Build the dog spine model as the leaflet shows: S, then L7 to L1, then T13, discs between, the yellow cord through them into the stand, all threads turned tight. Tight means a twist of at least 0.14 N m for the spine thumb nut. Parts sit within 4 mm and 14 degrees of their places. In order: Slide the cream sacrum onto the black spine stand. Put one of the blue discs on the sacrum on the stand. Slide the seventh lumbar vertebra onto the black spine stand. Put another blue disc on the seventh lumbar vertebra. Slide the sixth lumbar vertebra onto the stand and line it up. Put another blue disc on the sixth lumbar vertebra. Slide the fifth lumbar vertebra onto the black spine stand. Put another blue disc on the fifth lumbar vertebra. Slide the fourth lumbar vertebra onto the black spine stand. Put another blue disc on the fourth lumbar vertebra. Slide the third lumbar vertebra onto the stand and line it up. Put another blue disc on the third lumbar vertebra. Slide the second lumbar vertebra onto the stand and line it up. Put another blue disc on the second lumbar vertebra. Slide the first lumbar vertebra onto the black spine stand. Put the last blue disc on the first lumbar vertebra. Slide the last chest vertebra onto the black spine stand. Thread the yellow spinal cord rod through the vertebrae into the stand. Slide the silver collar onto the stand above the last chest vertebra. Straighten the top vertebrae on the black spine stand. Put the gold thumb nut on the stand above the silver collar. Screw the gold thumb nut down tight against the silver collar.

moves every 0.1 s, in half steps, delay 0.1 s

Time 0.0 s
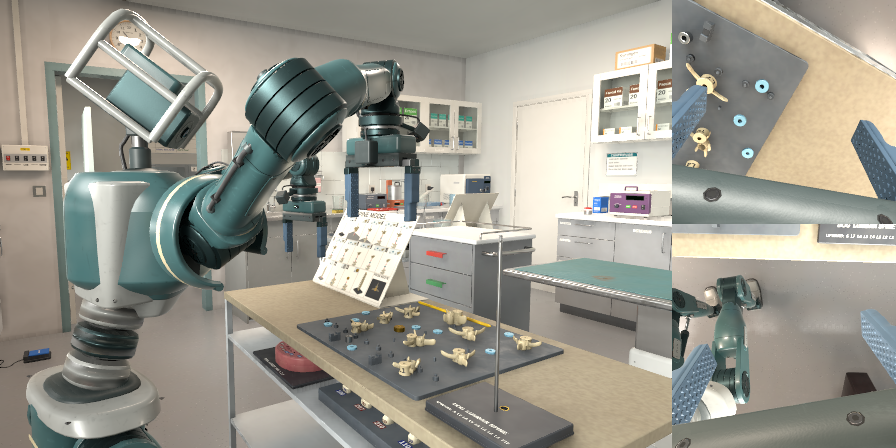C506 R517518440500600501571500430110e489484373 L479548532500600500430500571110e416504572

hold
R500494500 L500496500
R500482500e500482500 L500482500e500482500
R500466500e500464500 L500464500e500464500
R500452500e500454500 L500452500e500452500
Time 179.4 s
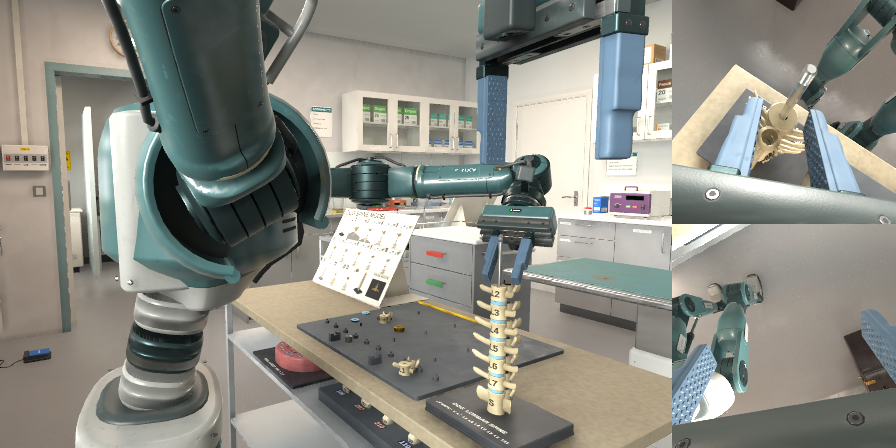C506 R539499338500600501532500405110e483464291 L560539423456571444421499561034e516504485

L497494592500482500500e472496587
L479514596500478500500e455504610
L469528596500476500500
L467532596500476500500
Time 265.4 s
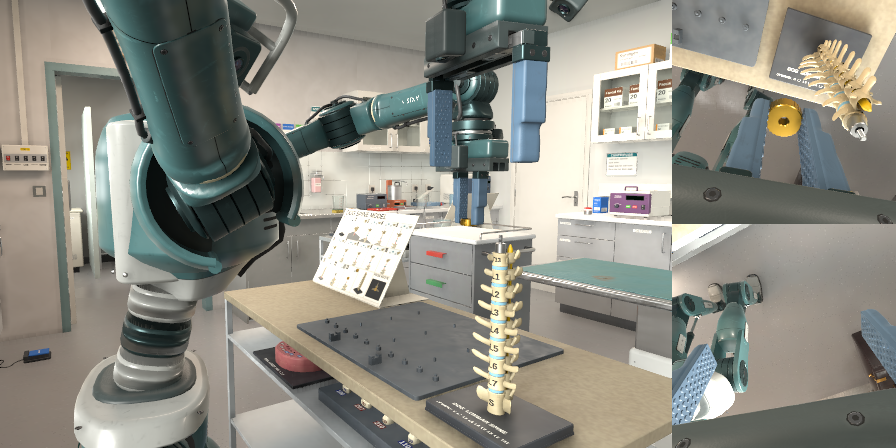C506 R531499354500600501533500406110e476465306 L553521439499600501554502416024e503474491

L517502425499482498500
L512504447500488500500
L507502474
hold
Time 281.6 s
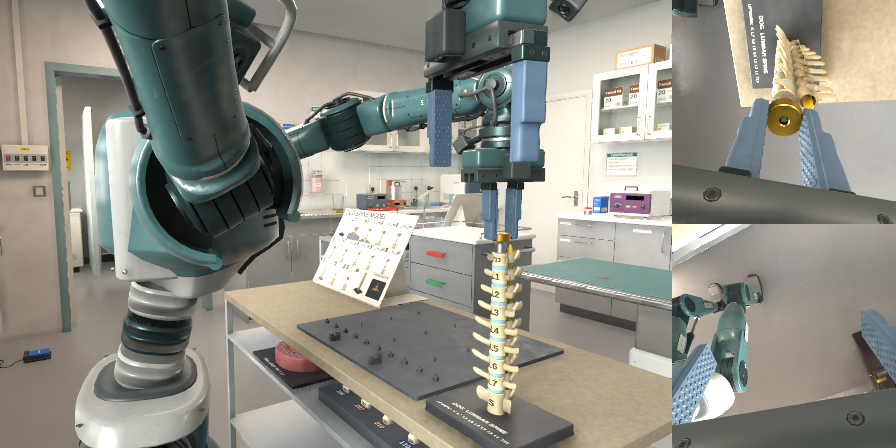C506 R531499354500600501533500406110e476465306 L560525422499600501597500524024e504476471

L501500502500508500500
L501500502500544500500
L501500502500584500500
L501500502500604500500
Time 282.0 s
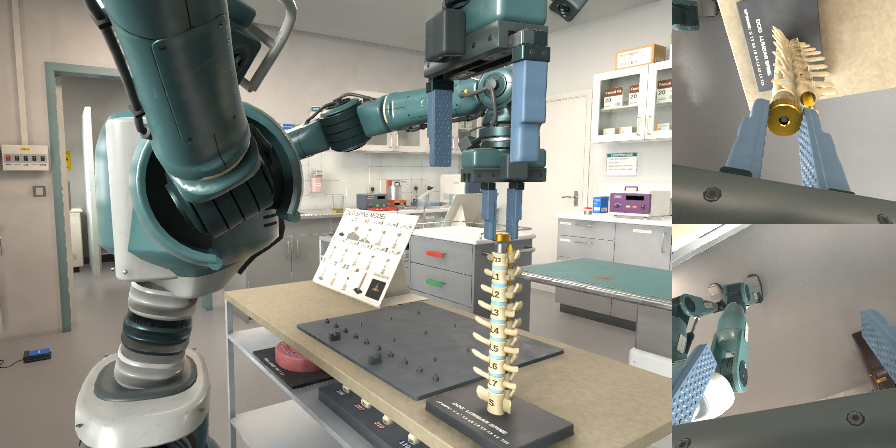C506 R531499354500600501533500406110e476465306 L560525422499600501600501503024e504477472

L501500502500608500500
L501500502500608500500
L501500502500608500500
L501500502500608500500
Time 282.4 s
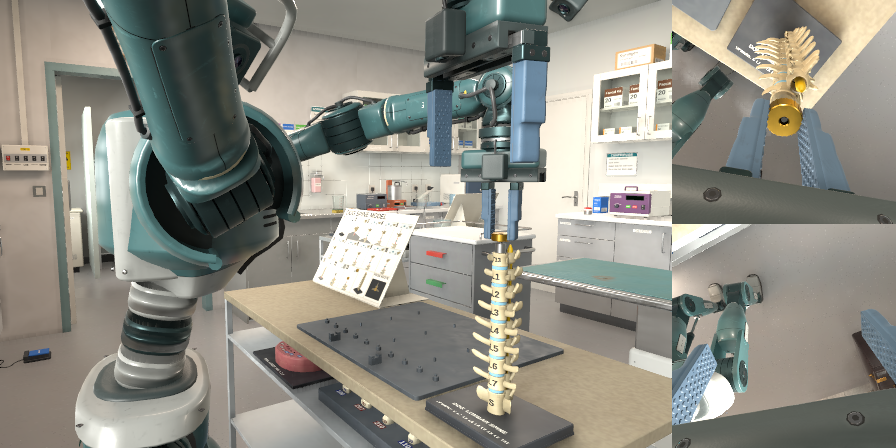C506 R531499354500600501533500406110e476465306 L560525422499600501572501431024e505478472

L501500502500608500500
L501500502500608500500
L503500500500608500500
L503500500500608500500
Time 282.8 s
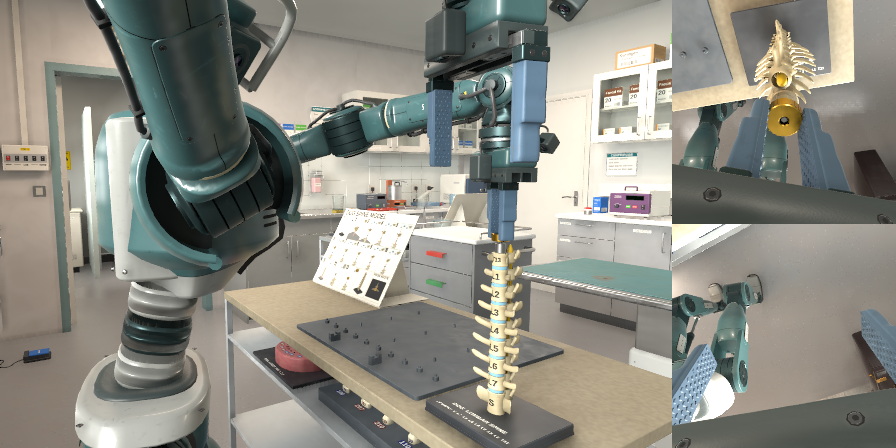C506 R531499354500600501533500406110e476465306 L560525422499600501502501400024e505480472

L503500500500610500500
L503500500500608500500
L503500500500608500500
L503500500500608500500
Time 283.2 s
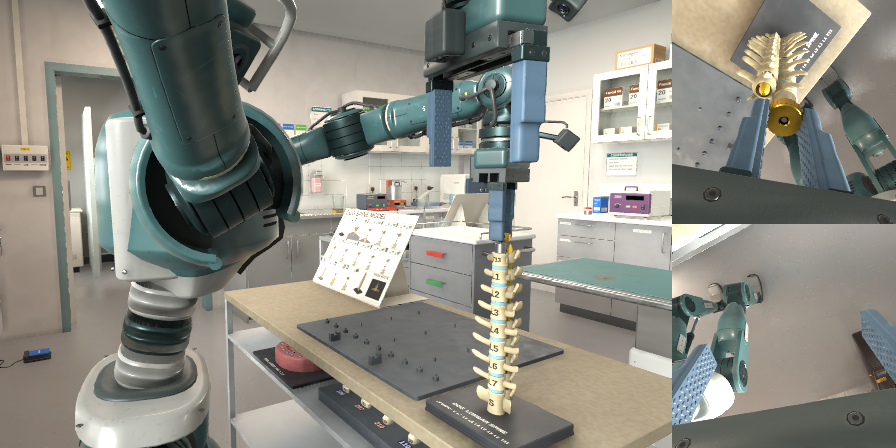C506 R531499354500600501533500406110e476465306 L560525422499600501437500422024e505481472

L503500500500608500500
L503502500500608500500
L501502502500608500500
L501502502500608500500
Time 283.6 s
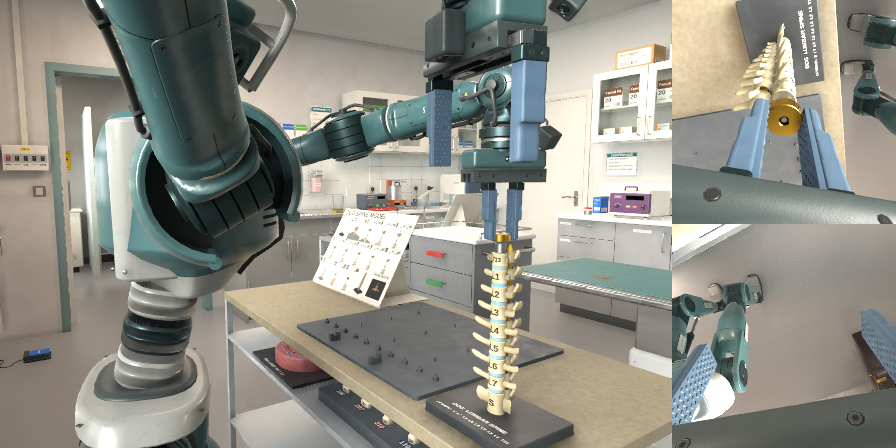C506 R531498354500600501533500406110e476465306 L560525422499600501400499500024e506482472

L501502502500606500500
L501502502500608500500
L501502502500608500500
L501502502500608500500
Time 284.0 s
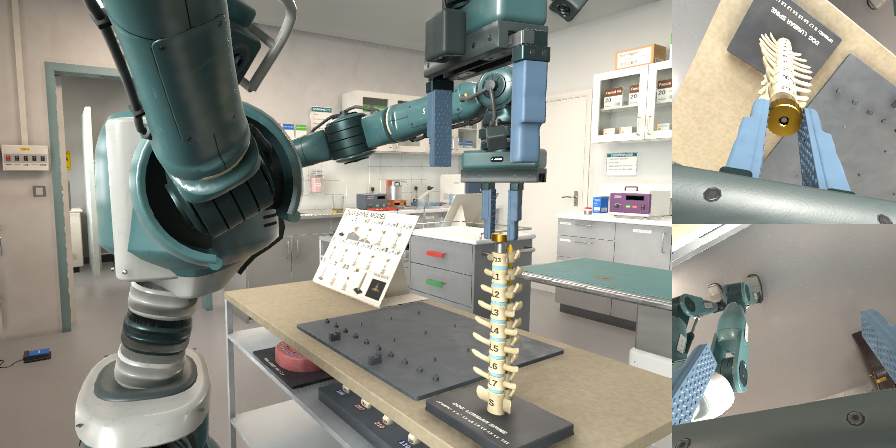C506 R531499354500600501533500406110e476465306 L560525422500600501423499563024e506483473

L501502502500608500500
L501502502500608500500
L501502502500610500500
L501502502500610500500
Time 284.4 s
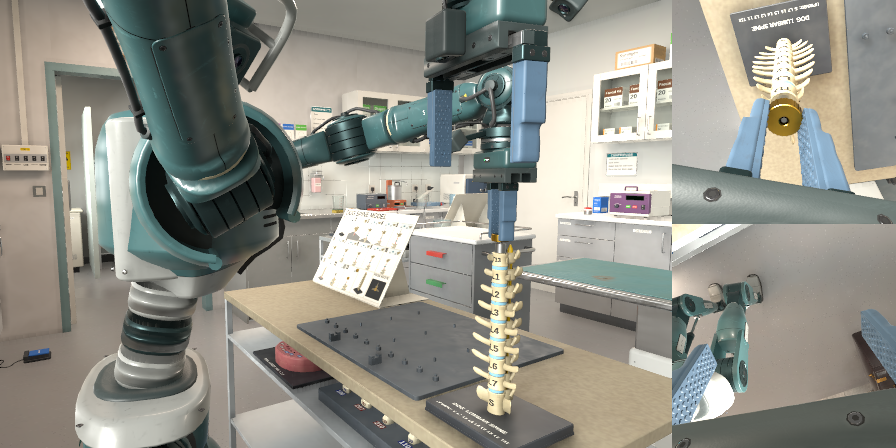C506 R531499354500600501533501406110e476465306 L560525422500600501501499600024e506483473

L501502502500600500500
L501502502500564500500
hold
hold
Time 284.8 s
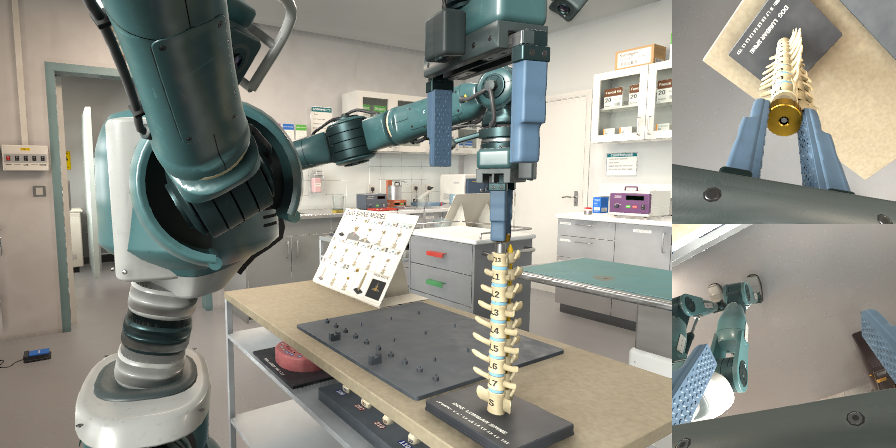C506 R531499354500600501533501406110e476465306 L560525422500600501555500583024e506484473

L501502502500500500500
hold
L501502502500500500510
L501502502500498500509
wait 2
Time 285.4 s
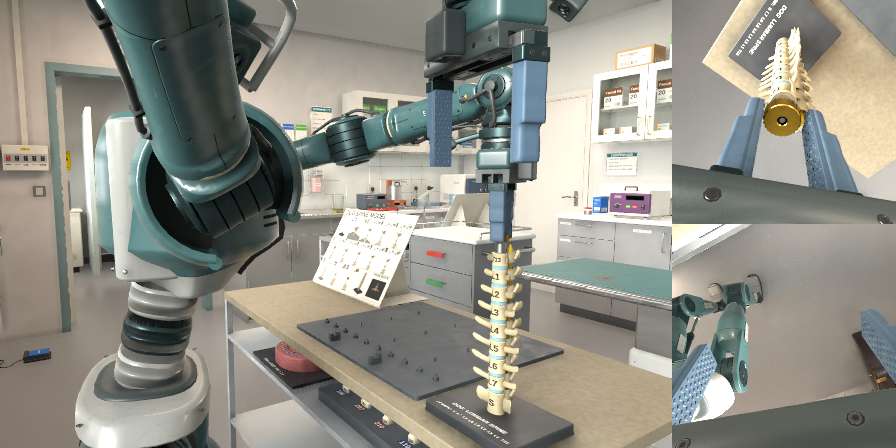C506 R531499354500600501533500406110e476465306 L560525422500600501556499583033e506484473

L499498498500494500500
L499498498500456500500
L500500500500416500500
L500500500500396500500
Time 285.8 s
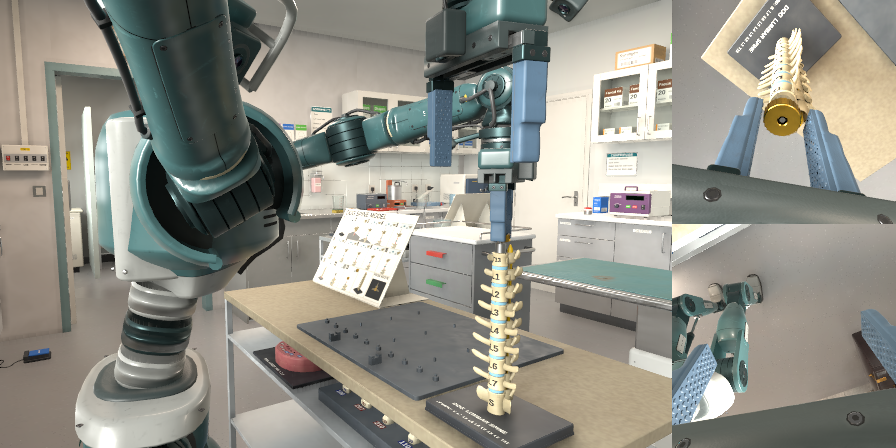C506 R531499354500600501533500406110e476465306 L560525422500600501545499589033e506484473

L500500500500394500500
L499500498500392500500
L500500500500392500500
L500500500500392500500
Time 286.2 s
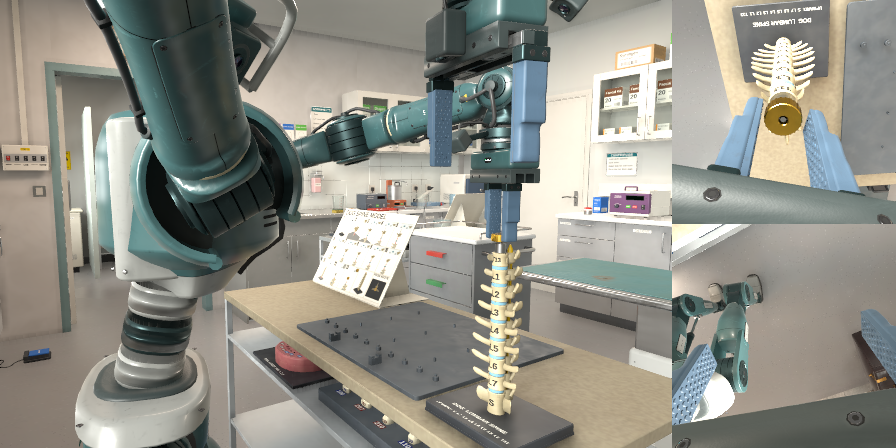C506 R531499354500600501533500406110e476465306 L560525422500600501470499595033e506483473

L500500500500390500500
L502500499500390500500
L502500499500392500500
L500500500499392498500
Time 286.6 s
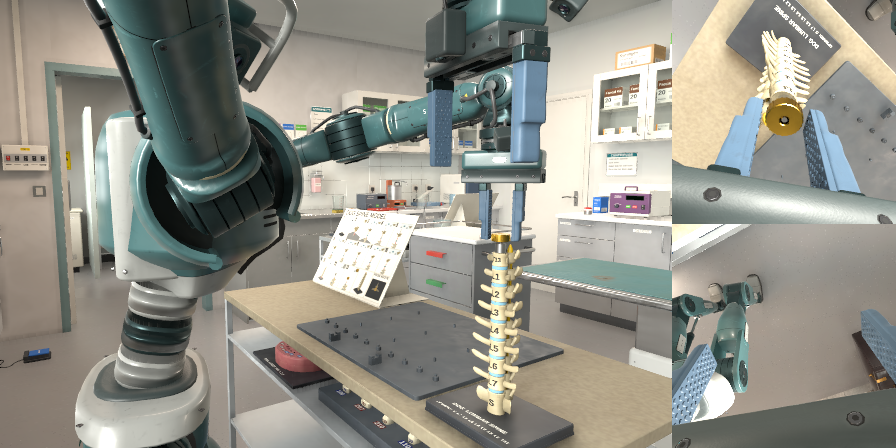C506 R531499354500600501533500406110e476465306 L560525422499600501416499554033e506483472

L498500501499394498500
L498498501500392500500
L500500500500392500500
L502500499500390500500
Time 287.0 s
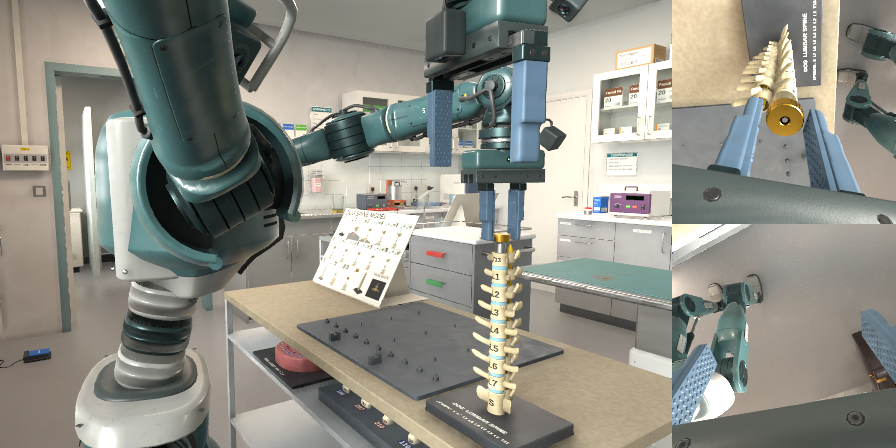C506 R531499354500600501533500406110e476465306 L560525422500600501405500469033e506482473

L500500500500390500500
L500500500500392500500
L500500500500392500500
L500500500500392500500
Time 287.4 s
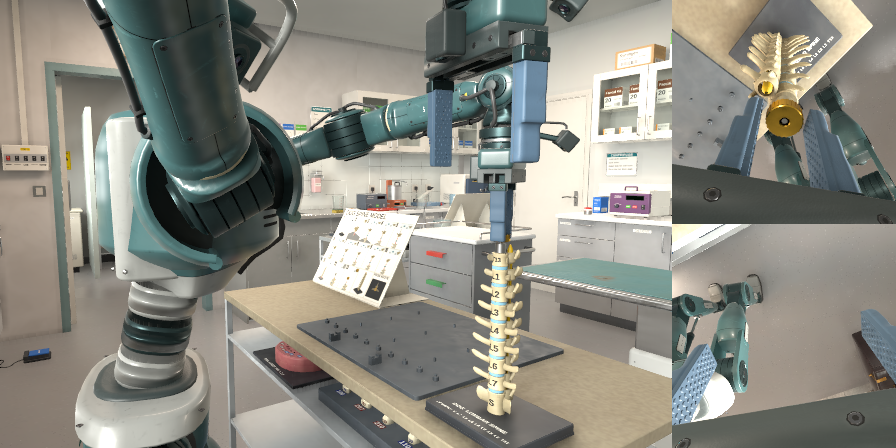C506 R531499354500600501533500406110e476465306 L560525422499600501456501410033e506481472

L500500500500390500500
L500500500500392500500
L500500500500392500500
L500500500500392500500
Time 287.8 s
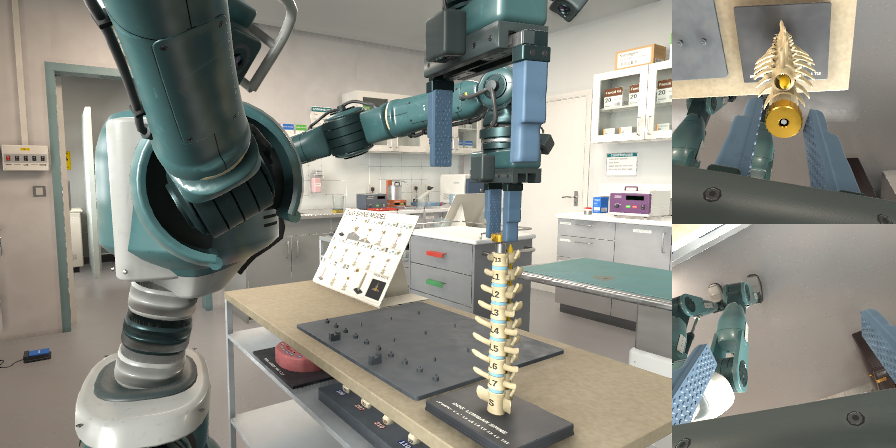C506 R531499354500600501533500406110e476465306 L560525422499600501533501406033e505480472

L500500500500392500500
L500500500500392500500
L500500500500392500500
L500498500500392500500
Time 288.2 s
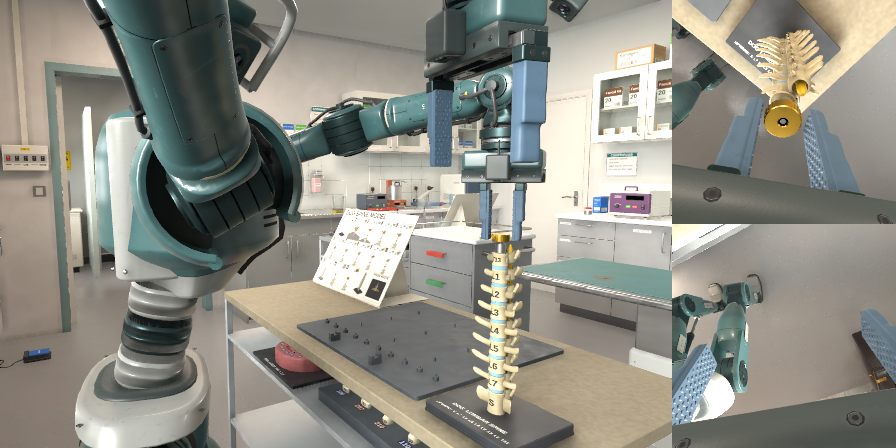C506 R531499354500600501533500406110e476465306 L560525422499600501590501457033e505479472

L499500498500398500500
L500500500500436500500
L500500500500476500500
L500500500500496500500
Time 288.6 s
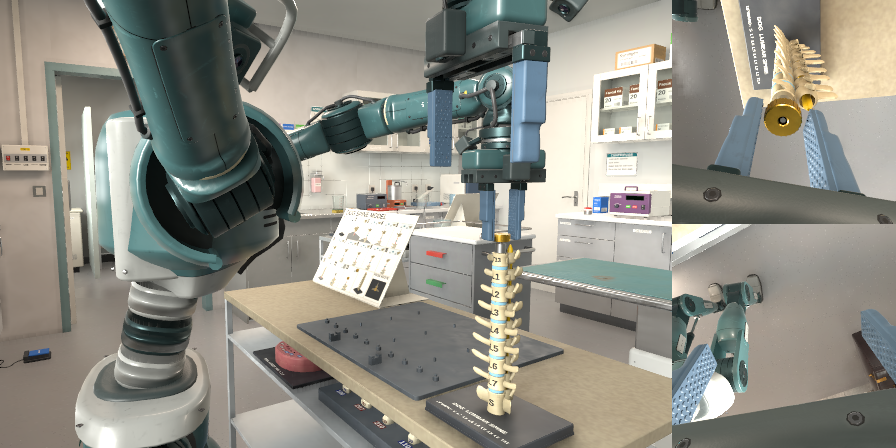C506 R531499354500600501533500406110e476465306 L560525422500600501598500522033e504478472

L500500500500500500494
hold
L500500500500500500494
hold
